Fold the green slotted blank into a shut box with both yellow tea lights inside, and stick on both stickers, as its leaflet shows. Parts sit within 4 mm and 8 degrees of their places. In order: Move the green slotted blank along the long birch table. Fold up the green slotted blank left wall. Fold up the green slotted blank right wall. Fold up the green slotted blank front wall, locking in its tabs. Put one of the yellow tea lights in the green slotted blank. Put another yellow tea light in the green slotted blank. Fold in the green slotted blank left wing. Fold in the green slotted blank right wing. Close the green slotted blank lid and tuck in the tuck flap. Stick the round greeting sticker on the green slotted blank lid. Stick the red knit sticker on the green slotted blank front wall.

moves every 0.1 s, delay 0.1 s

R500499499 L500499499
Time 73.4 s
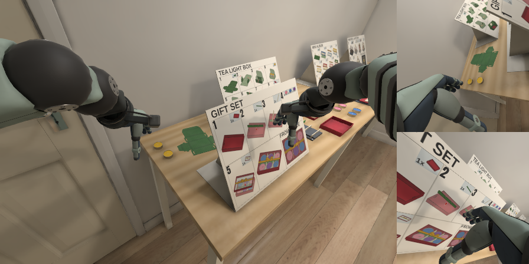C537 R563572343500600500501500600081t513490603i518589604m503590605r489590602e537514255 L466572330499600500499500400081t513510603i518411604m503411605r489410602e417522261 E501536

R500497499 L500497499
R500492499e501493502 L500492499e501492501
R501484499e500484502 L501484499e500484501
R501477499e501478501 L501477498e501478501
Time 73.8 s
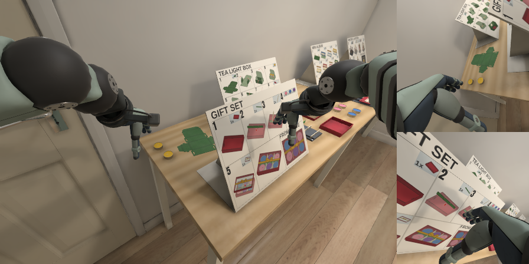C537 R563571343500600500501500600081t513490603i518589604m503590605r489590602e537514254 L466571330499600500499500400081t513510603i518411604m503411605r489410602e418521260 E501536

R500473498e502478500 L500472498e502477500
R500475498e501479500 L500474499e502478500
R500476499e501479501 L500477499e501479501
R500479500e501479502 L500479499e500479502
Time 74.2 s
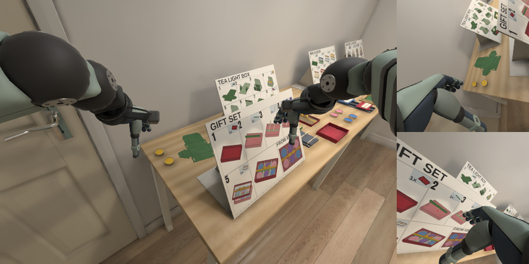C537 R563570343500600500501500600081t513490603i518589604m503590605r489590602e538514254 L466570330499600500499500400081t513510603i518411604m503411605r489410602e418521260 E501536

R500478500e501479502 L500479499e500479502
R501479499e500479502 L500479499e500479501
R501478498e500479501 L501478499e501479501
R500479498e500479501 L501478499e501479501
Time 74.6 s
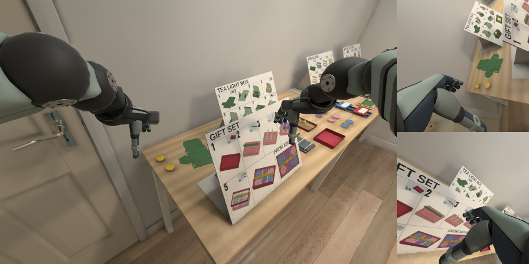C537 R563570343500600500501500600081t513490603i518589604m503590605r489590602e538514254 L466570330499600500499500400081t513510603i518411604m503411605r489410602e418521260 E501536

R500483499e499480503 L500483499e499480503
R500490499e499486504 L500491499e498486503
hold
hold
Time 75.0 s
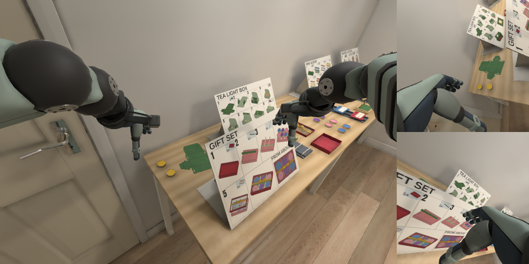C537 R563572343500600500501500600081t513490603i518589604m503590605r489590602e537514255 L466572330499600499499499400081t513510603i518411604m503411605r489410602e417522261 E501536

hold
hold
hold
Lm500501500
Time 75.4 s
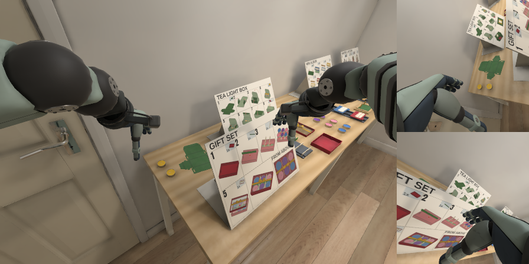C537 R563572343500600500501500600081t513490603i518589604m503590605r489590602e537514255 L466572330499600500499500400081t513510603i518411604m503411605r489410602e417522261 E501536

Li498500500m500516499r500509501
Li497500500m500537488r500536496
Li496500500m501548468r502554473
Li497500500m502537463r502546457
Li498500500m502518471r502523461
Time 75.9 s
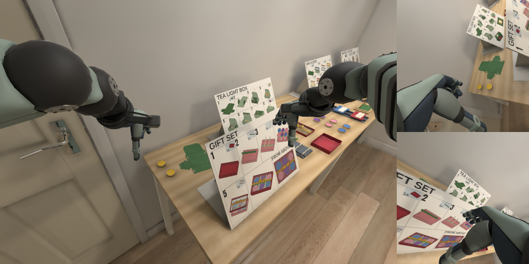C537 R563572343500600500501500600081t513490603i518589604m503590605r489590602e537514255 L466572330499600500499500400065t513510603i514411604m504454586r490455590e417522261 E501536

Lm501505487
Lm500502494r500501493
Lm500500496r500500495
Re504499499
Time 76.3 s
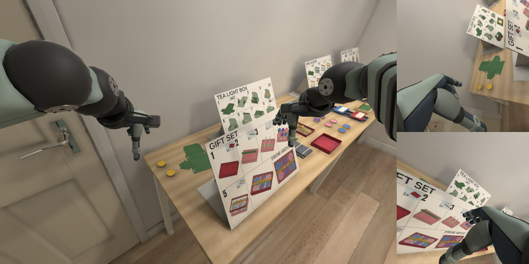C537 R563572343500600500501500600081t513490603i518589604m503590605r489590602e537514255 L466572330499600500499500400060t513511603i513411604m505464565r491467559e417522261 E501536

Re509496496
Re512495495
hold
hold
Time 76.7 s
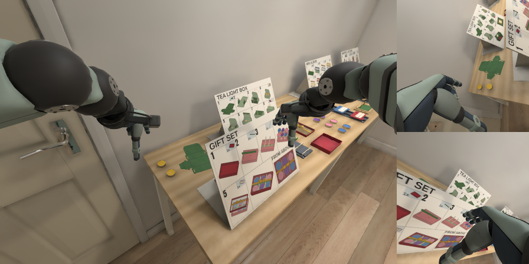C537 R563572343500600500501500600081t513490603i518589604m503590605r489590602e540513253 L466572330499600500499500400061t513511603i513411604m505463563r491467556e417522261 E501536

L500499499
hold
hold
hold
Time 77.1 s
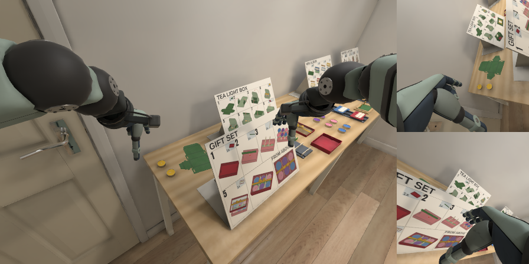C537 R563572343500600500501500600081t513490603i518589604m503590605r489590602e540513253 L466572330499600500499499400061t513511603i513411604m505463563r491467556e418522261 E501536

B500496499
B500486497
B500472494
B501458490
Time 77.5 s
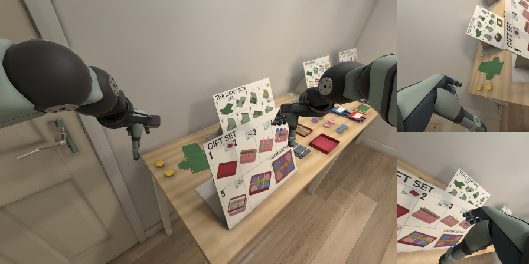C537 R564571343501600500501500600081t513490603i518589604m503590605r489590602e543513253 L467572330500600500499500400061t513511603i513411604m505463563r491467556e420521261 E501536

B501447487
B501440486
B500438486
B500439486
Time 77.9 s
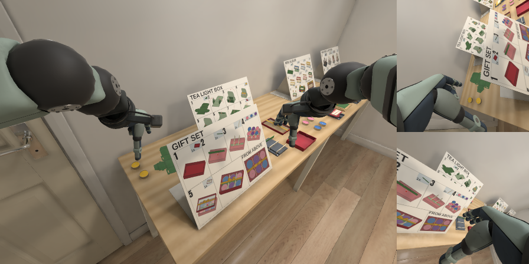C537 R563572343500600500501500600081t513490603i518589604m503590605r489590602e540513252 L467572330499600499499499400061t513511603i513411604m505463563r491467556e417521260 E501536

B500443487
B501451488
B501462491
B500476494
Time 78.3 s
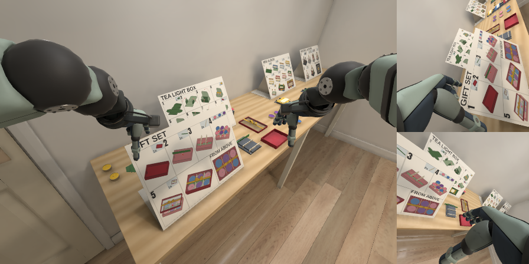C537 R562572343500600500501500600081t513490603i518589604m503590605r489590602e539513253 L466571330499600500499500400061t513511603i513411604m505463563r491467556e416522261 E501536

B500490498
hold
hold
hold
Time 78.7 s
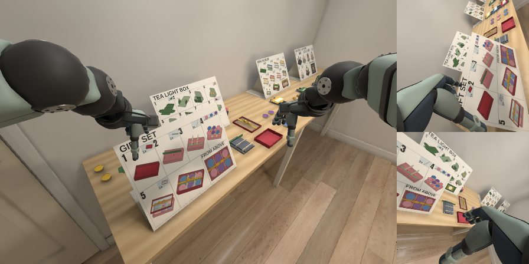C537 R562572343501600500501500600081t513490603i518589604m503590605r489590602e541513253 L466572330500600500499500400061t513511603i513411604m505463563r491467556e418522261 E501536

hold
hold
hold
hold
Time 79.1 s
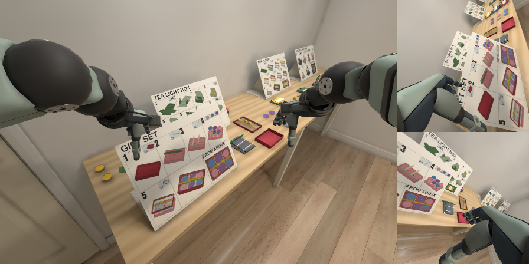C537 R563572343500600500501500600081t513490603i518589604m503590605r489590602e540513253 L466572330499600500499499400061t513511603i513411604m505463563r491467556e417521261 E501536

hold
hold
hold
E500509
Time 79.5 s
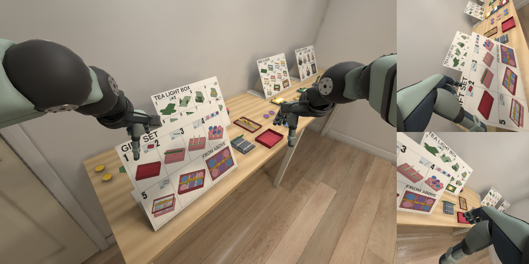C537 R563572343500600500501500600081t513490603i518589604m503590605r489590602e540513253 L466572330499600500499500400061t513511603i513411604m505463563r491467556e418521261 E501536

E499532
E499565
E498593
E498606
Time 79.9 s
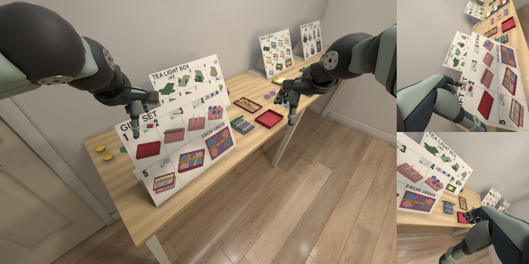C549 R562567345500600500501500600081t513490603i518589604m503590605r489590602e540508255 L466567331499600500499500400061t513511603i513411604m505463563r491467556e417517262 E500548

E498598
E499570
hold
hold
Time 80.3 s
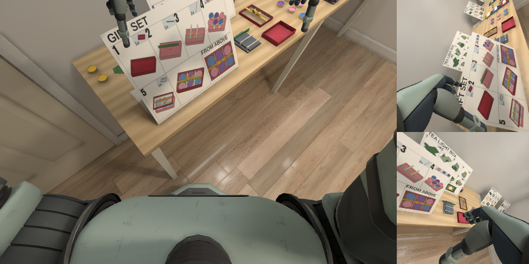C568 R561560350500600500500500600081t513490603i518589604m503590605r489590602e540501260 L465560336499600500500500400061t513511603i513411604m505463563r491467556e417510266 E500568

hold
hold
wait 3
E500487
E500462
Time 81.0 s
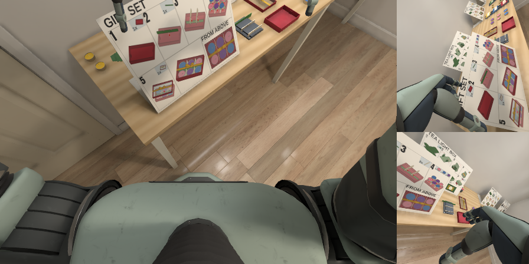C569 R561560351500600500500500600081t513490603i518589604m503590605r489590602e540501260 L465559336499600500500500400061t513511603i513411604m505463563r491467556e417509266 E500569

E500433
E500416
E500422
E500447
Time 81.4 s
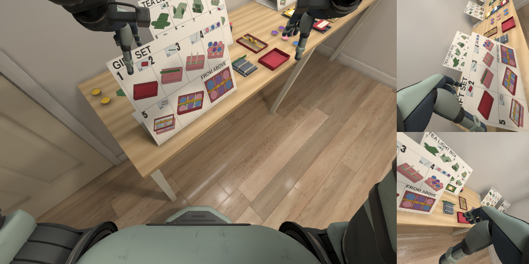C554 R561565346500600500500500600081t513490603i518589604m503590605r489590602e540506256 L465564332499600500500500400061t513511603i513411604m505463563r491467556e417514262 E500554

hold
hold
hold
hold
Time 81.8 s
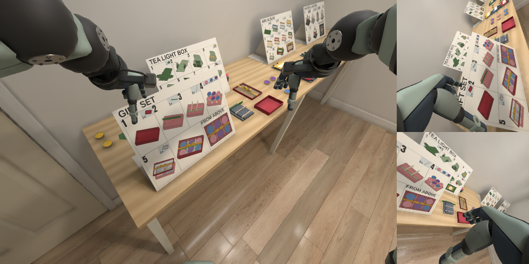C546 R561568345500600500500500600081t513490603i518589604m503590605r489590602e540509254 L465568331499600500500500400061t513511603i513411604m505463563r491467556e417517261 E500546

hold
hold
L482499516500495500500t500498501i500502501
L463498534500489500500t500495501i500505501
L453499542500487500500t500492501i499508500
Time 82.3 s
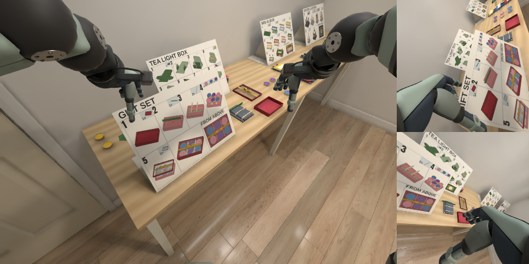C546 R561568345500600500500500600081t513490603i518589604m503590605r489590602e540509255 L458567338499600499507499400058t513509604i513413605m505463563r491467556e417519263 E500546

L453499542501487500500t500490497i500510495
L453498541501487500500t500490494i500507495
L454498541501487500500i500504494
L455499541501487500500i500504494
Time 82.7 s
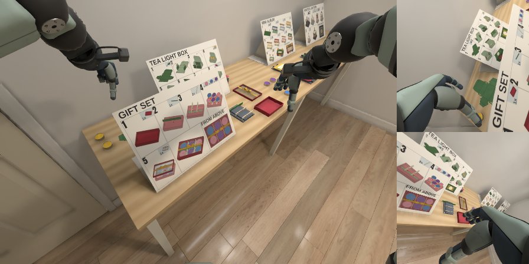C546 R561568345500600500500500600081t513490603i518589604m503590605r489590602e540509254 L438567355500600499526499403037t516493603i513424600m505463563r491467556e420521270 E500546

L456502541501487500500
L458511538501488500500t499505492i500502497
L462523534501489500500t499502491i500501499
L472538524501492500500t499497502i500506500m500500499r500500499
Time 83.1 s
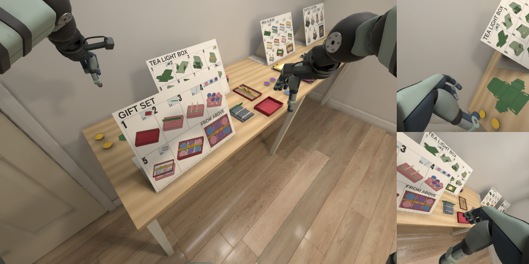C546 R561568345500600500500500600081t513490603i518589604m503590605r489590602e540509254 L420572371500600499542499409037t513495598i513427595m505463563r491467556e427529282 E500546

L483550514501495500500t500504503i500499500r500499500
L492556505t500500497
L498558500500499501500t500498497i500501500e480524508
L501558499t500490496i501508499m500500498r500500498
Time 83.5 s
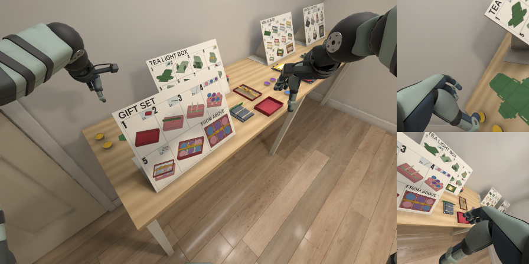C546 R561568344500600500500500600081t513490603i518589604m503590605r489590602e540509254 L416595375500600500546500411037t513495598i513428596m505463562r491466556e420538286 E500546

L501559500t500487499i501513498m500500497
L501558499t500502497i500496500m500500501r500501500
L501556499i499492501
L501547499
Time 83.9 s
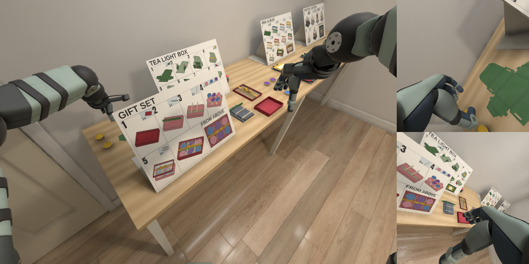C546 R561568344500600500500500600081t513490603i518589604m503590605r489590602e540509254 L416620375500600499546500411031t513490595i513431595m505463562r491467555e415548290 E500546

L500535499
L500521499
L501511498
L501504498
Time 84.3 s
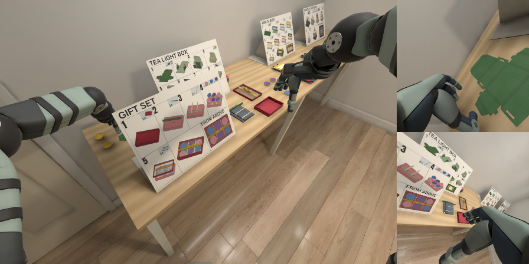C546 R561568344500600500500500600081t513490603i518589604m503590605r489590602e540509254 L416631375500600500546500411036t513494594i513427596m505463562r491467555e414553292 E500546

hold
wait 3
L501498499
L502497498
hold
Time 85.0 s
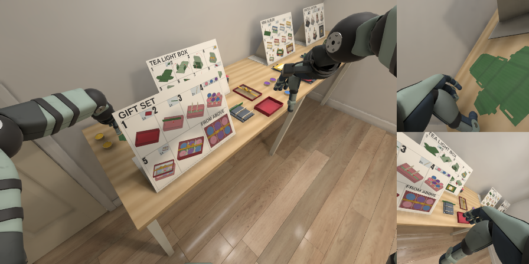C546 R561568344500600500500500600081t513490603i518589604m503590605r489590602e540509254 L416631375500600500546500411036t513494594i513427596m505463562r491467555e414553292 E500546

hold
L500499499
hold
L501509498
L502527497
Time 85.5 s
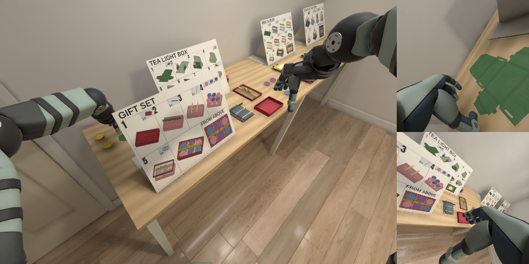C546 R561568344500600500500500600081t513490603i518589604m503590605r489590602e540509254 L416631375500600500546500411036t513494594i513427596m505463562r491467555e414554292 E500546

L502534497
L501528497
L501517498
L501511498
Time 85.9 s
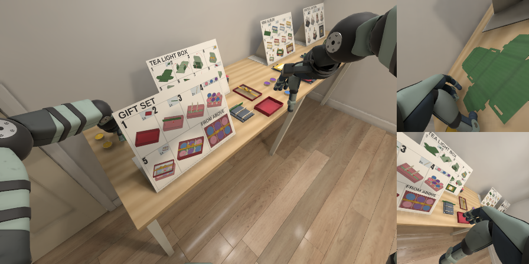C546 R561568344500600500500500600081t513490603i518589604m503590605r489590602e540509254 L416643374500600499546500411036t513494594i513427596m505463562r491467555e414559294 E500546

L501505499
L500504498
hold
Lt500501501
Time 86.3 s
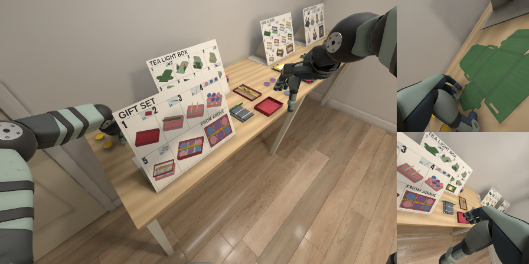C546 R561568345500600500500500600081t513490603i518589604m503590605r489590602e540509254 L416644375500600500546501411036t513494594i512427595m505463562r491467555e414560295 E500546

Li500499500
Lt500497497i500503496
Lt500495496i500505496
L500503499500500500500t500495497
Lt501494499i501504499
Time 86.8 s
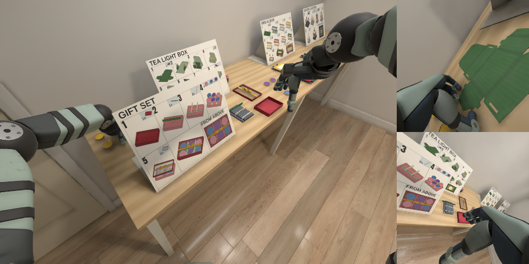C546 R561568345500600500500500600081t513490603i518589604m503590605r489590602e540509254 L416645374500600500546500411031t513491591i513431592m505463562r491467555e414561295 E500546

Lt501495500i501505500
Lt501494500i501505500
Lt500499500i500501500
Lt500497499i500503499m500500499
Lt500494499i500506499m500500497r500500498
Lt500493499i501507498
L500498498m500500497r500500497
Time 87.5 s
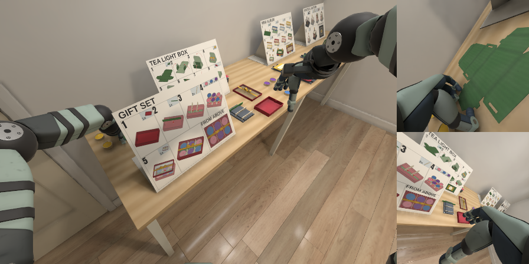C546 R561568345500600500500500600081t513490603i518589604m503590605r489590602e540509254 L416645374500600500546500411027t513488591i513433591m505463561r491467554e414561294 E500546

L500496498i501508498m500500497e498503500
L500494499r500500498
L501493499m500500497r500500498
L502489499
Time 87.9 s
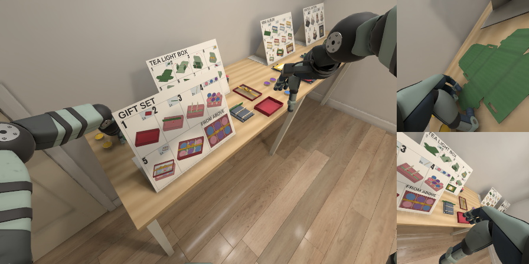C546 R561568344500600500500500600081t513490603i518589604m503590605r489590602e540509254 L416644374500600500546500411027t513488591i513433591m505463557r491467552e413560294 E500546

L501485499m500500498r500500498
L500482499m500500498r500499498
L501481499
L501481499m500500498r500499498
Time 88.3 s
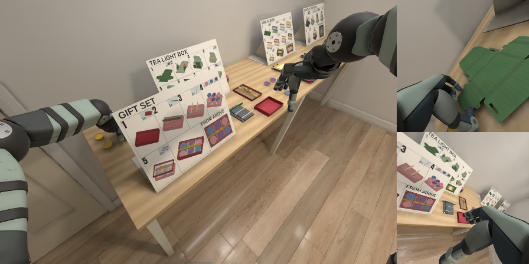C546 R561568344500600500500500600081t513490603i518589604m503590605r489590602e540509254 L416638374500600500546500411027t513488591i513433591m505463555r491466549e413557292 E500546

L501481499
L501485499
L501492499
Lm500499499r500499499
